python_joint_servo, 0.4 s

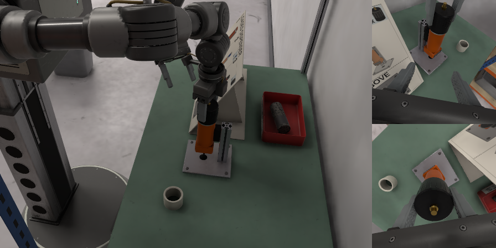R joints 101 4 -112 85 -70 13 9, 546 -57 992, 0 0 -100, 31 95 0, 59. L joints 62 42 -83 135 -38 -46 -85, 443 68 989, 48 -61 -62, -79 -62 0, 70. Torso joints 802. Base. Camera 622 -851 1704, -12 71 -70, 98 19 2
right.servo_j([1.761, 0.075, -1.955, 1.479, -1.221, 0.220, 0.154])
right.gripper.move(0.059)
left.servo_j([1.075, 0.742, -1.456, 2.362, -0.661, -0.805, -1.482])
left.gripper.move(0.070)
torso.move(0.802)
base.move(0.000, 0.000, 0.000)

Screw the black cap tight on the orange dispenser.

right.servo_j([1.742, 0.081, -1.922, 1.472, -1.254, 0.202, 1.052])
right.gripper.move(0.049)
left.servo_j([1.073, 0.742, -1.455, 2.363, -0.659, -0.806, -1.483])
